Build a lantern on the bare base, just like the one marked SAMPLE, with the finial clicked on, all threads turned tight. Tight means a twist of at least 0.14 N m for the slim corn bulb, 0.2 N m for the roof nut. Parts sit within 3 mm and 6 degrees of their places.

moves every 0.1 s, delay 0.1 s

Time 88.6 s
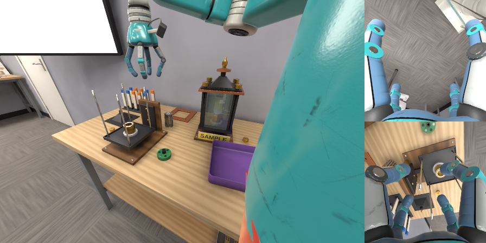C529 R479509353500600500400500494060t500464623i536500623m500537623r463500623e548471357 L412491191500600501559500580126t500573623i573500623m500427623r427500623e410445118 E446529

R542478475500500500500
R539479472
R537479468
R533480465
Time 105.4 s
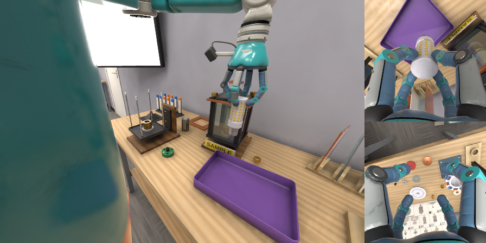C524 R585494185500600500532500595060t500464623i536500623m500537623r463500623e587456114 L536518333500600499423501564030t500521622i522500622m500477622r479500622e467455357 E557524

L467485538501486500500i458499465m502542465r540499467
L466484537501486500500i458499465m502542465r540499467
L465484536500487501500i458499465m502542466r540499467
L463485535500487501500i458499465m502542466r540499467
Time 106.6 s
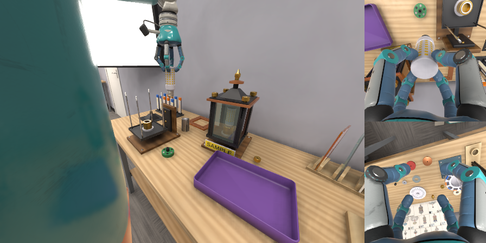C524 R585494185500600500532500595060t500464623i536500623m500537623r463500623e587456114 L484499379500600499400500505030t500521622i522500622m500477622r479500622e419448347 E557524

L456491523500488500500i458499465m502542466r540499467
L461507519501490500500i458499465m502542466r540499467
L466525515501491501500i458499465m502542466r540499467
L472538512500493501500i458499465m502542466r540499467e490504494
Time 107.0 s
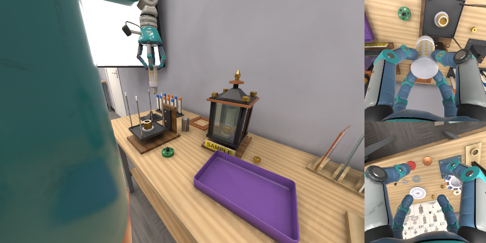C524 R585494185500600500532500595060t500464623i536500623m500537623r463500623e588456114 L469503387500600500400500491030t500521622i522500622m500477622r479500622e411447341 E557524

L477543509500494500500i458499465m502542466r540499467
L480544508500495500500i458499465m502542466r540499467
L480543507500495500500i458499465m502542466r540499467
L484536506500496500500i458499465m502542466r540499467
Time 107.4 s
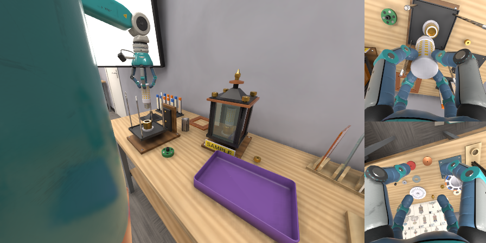C524 R585494185500600500532500595060t500464623i536500623m500537623r463500623e587456114 L458525391500600499402500481030t500521622i522500622m500477622r479500622e410449341 E557524

L488527504501497500500i458499465m502542466r540499467
L494514502i458499465m502542466r540499467
Li458499465m502542466r540499467
Li458499465m502542466r540499467
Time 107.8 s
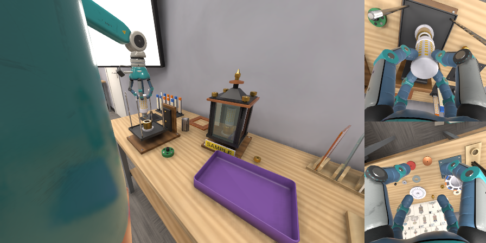C524 R585494185500600500532500595060t500464623i536500623m500537623r463500623e587456114 L456531392500600500402500480030t500521622i522500622m500477622r479500622e411449342 E557524

Li458499465m502542466r540499467
Li458499465m502542466r540499467
Li458499465m502542466
L501503501t501470480i458499465m502542466
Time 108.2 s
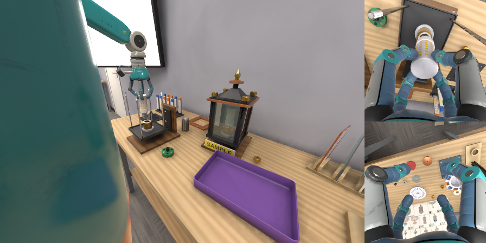C524 R585494185500600500532500595060t500464623i536500623m500537623r463500623e587456114 L456531392500600500402500480030t500521622i522500622m500477622r479500622e411449341 E557524

L504511503i458499465m502542466
L505514504i458499465m502542466
L503510502i458499465m502542466r540499468
L500505500i458499465m502542466r540499468
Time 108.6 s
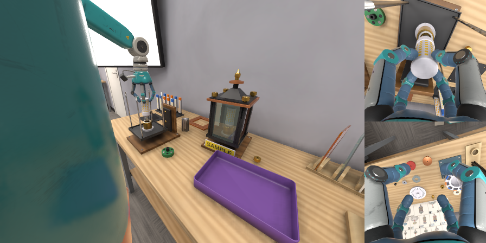C524 R585494185500600500532500595060t500464623i536500623m500537623r463500623e587456114 L458536393500600500402500480030t500521622i522500622m500477622r479500622e413451344 E557524

L499503499i458499465m502542466r540499468
L499504499i458499464m502542465r540499467
L500504500i458499464m502542465r540499467
L500504500i458499464m502542465r540499467
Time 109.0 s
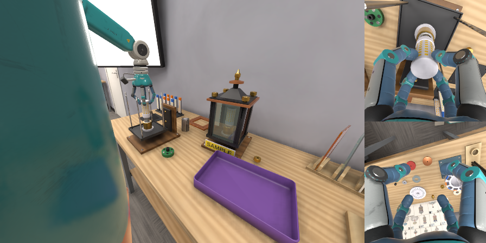C524 R585494185500600500532500595060t500464623i536500623m500537623r463500623e587456114 L458539393500600500402500480030t500521622i522500622m500477622r479500622e414451345 E557524

L500504499i458499465m502542466r540499468
L499502499i458499465m502542466r540499468
L502500498i458499465m502541466r540499467
L502501498499500500500i458499465m502542466r540499467
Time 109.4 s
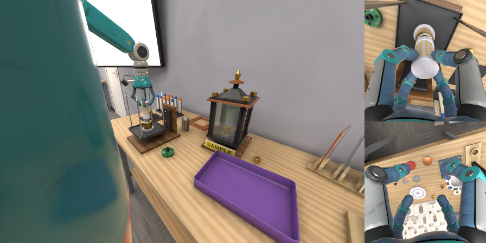C524 R585494185500600500532500595060t500464623i536500623m500537623r463500623e588456114 L457540394500600501402500480030t500521622i522500622m500478622r478500622e415451345 E557524

Li458499465m502541466r540499467
Li458499465m502541466r540499467
L502500498500507500500t501474485i463499473m503537474r536499475
L501500498500519500500t501477488i467499478m503533479r532499480
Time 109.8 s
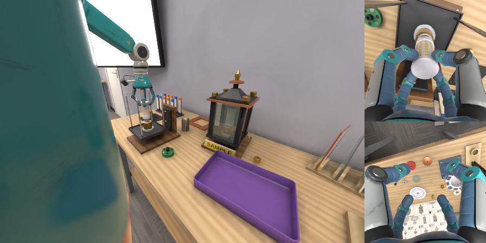C524 R585494185500600500532500595060t500464623i536500623m500537623r463500623e588456114 L457540394500600500401500484030t500521622i522500622m500478622r478500622e415451345 E557524

L501501498499532500500t501479490i470499482m503530482r529499483
L501501499499544500500t501481491i472499484m503528484r527499485
L500501499499550500500t501482491i473499485m504526485r525499486
L500501499499551500500t501483492i475499486m504525487r524499487
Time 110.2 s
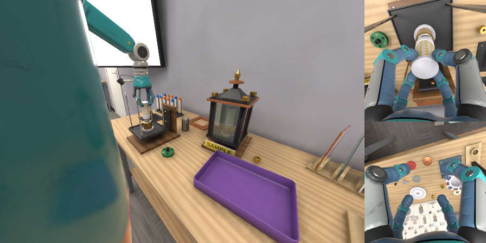C524 R585494185500600500532500595060t500464623i536500623m500537623r463500623e587456114 L457540394500600500409500542031t500522623i522500622m500477622r478500622e415451345 E557524

L500501499500552500500t501484493i475499487m504524488r523499488
L499501499500552500500i476499488m504523488r522499489
L499501499499552500500t501485493i476499488m504523489r521499489
L499501499499552500500t501485493i477499488m504522489r521499489
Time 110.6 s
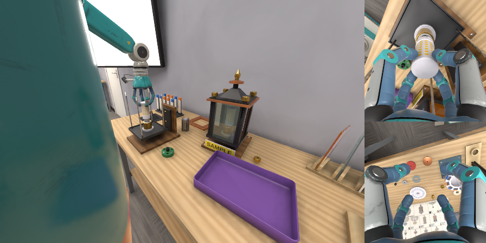C524 R585494185500600500532500595060t500464623i536500623m500537623r463500623e587456114 L457540394500600500465500594031t500522623i523500622m500477622r478500622e415451345 E557524

L499501499499552500500i477499488m504522489r521499489
L499501499500552500500i477499488m504522489r521499489
L499501499500551500500i477499488m504522489r520499490
L499501499499551500500i477499488m504522489r520499490
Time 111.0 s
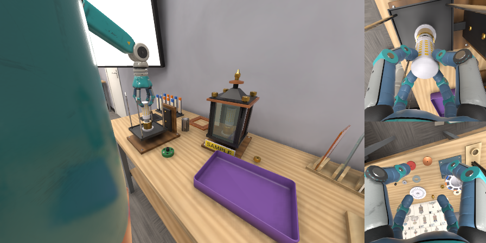C524 R585494185500600500532500595060t500464623i536500623m500537623r463500623e587456114 L457540394501600500541499591031t500522623i523500622m500477622r478500622e415451345 E557524

L499501499499551501500i478499488m504522489r520499490
L499501499500552500500i478499489m504522490r520499490
L498501499499551500500i478499489m504522490r520499490
L498501499499551500500t501486494i478499489m504522490r520499490
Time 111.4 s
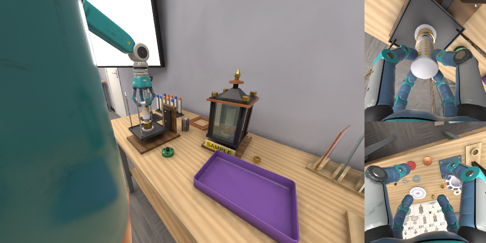C524 R585494185500600500532500595060t500464623i536500623m500537623r463500623e587456114 L457540394500600500596500527032t500522623i523500622m500477622r478500622e415451345 E557524

L499501499500552500500i478499489m504522489r520499490
L499501499500552500500t501486494i478499489m504522489r520499490
L499501500499552501500t501486494i478499489m504522489r520499490
L499501500499551501500t501486494i478499489m504522489r520499490
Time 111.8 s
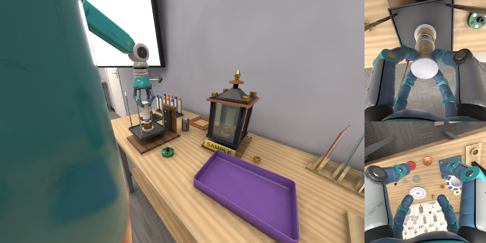C524 R585494185500600500532500595060t500464623i536500623m500537623r463500623e587456114 L457540394500600500588500452032t500522623i523500622m500477622r478500622e415451345 E557524

L499501500500552500500m504522489r520499490
L499501500500552500500i477499488m504522489r520499490
L499501500499551500500i477499488m504522489r520499490
L499501500499551500500i478499489m504522489r520499490
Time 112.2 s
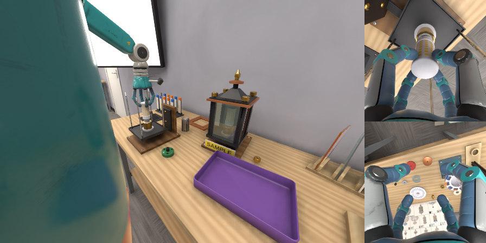C524 R585494185500600500532500595060t500464623i536500623m500537623r463500623e587456114 L457540394501600500529500404032t500522623i523500622m500477622r478500622e415451345 E557524

L499501500500551500500i478499489m504522489r520499490
L499501500500552500500i478499489m504522489r520499490
L499501500499547500500t500493497i488500495m502512496r511500496
L500501500499539501500t500501500i499500500m500501500r501500500
